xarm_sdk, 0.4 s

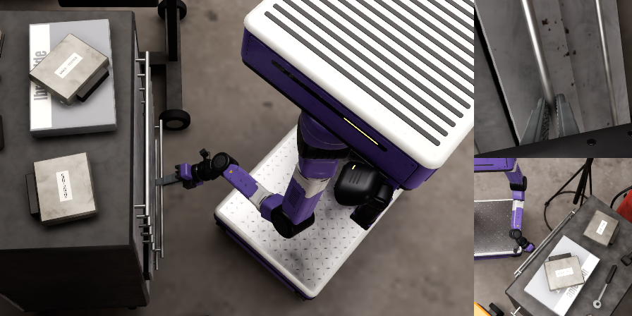R 500 -408 449, 59 -59 -54, -38 38 -84, 13. Camera 1012 192 2424, -36 -22 -91, -66 75 8
arm.set_servo_cartesian([499.5, -408.1, 448.7, -122.9, 0.0, -135.1])
arm.set_gripper_position(104)

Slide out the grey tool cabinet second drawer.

arm.set_servo_cartesian([436.8, -346.8, 449.6, -123.0, 0.2, -135.2])
arm.set_gripper_position(0)
